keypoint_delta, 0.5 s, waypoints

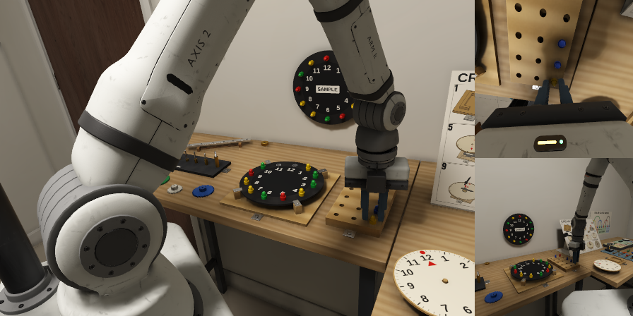R 223 432 567, 0 100 0, 95 0 -31, 19. Base. Camera 475, -6 43 90, 99 13 0

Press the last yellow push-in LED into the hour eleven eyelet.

R500502500517499494482499505
